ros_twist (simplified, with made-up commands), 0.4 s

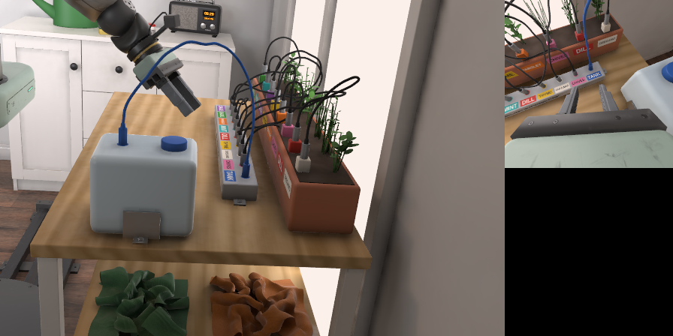R 539 -208 161, 68 -22 -70, -31 -95 1, 40. Base. Camera 540 -1276 470, 12 92 -37, 99 -9 10

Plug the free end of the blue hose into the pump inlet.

twist: {linear: {x: -0.054, y: 0.074, z: 0.038}, angular: {x: 0.00, y: 0.00, z: 0.00}}
gripper: {position: 0.040}
cmd_vel: {linear: {x: 0.000, y: 0.000}, angular: {z: 0.000}}
